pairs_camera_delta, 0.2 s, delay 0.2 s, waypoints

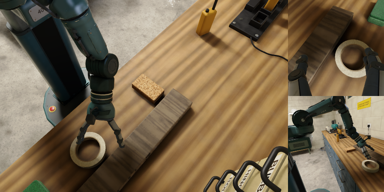R -128 133 635, -8 95 30, -99 -11 8, 106, tips 0 -64 122, 10 62 123, -10 62 123. Camera 1595, 2 -47 -88

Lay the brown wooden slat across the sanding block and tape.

position x=+70 y=-8 z=+6 rotation rx=-2.4 ry=+9.5 rz=+15.0 thumb thumb_x=+0 thumb_y=-1 thumb_z=+0 index index_x=+0 index_y=+1 index_z=+0 middle middle_x=+0 middle_y=+1 middle_z=+0
